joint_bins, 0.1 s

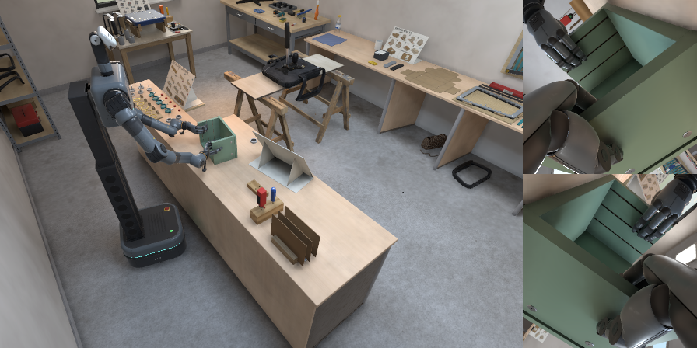R joints 23 29 -70 66 49 36 -96, 594 -60 134, 99 14 -5, -14 99 0, 9, tips 17 36 123, 25 61 124, 6 62 124, -14 62 120. L joints -6 14 -19 64 -17 37 -64, 556 207 132, 99 13 -4, -13 99 1, 9, tips 17 -36 123, 25 -62 124, 6 -62 124, -14 -62 120. Torso joints 854. Base. Camera 249 -1783 1466, 26 69 -67, 94 -35 1

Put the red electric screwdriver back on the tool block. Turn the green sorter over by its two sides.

130 125 125 121 127 134 129 0 128 128 128 128 128 128 128 128 128 128 128 128 129 128 128 126 128 128 128 0 128 128 128 128 128 128 128 128 128 128 128 128 128 128 128 128
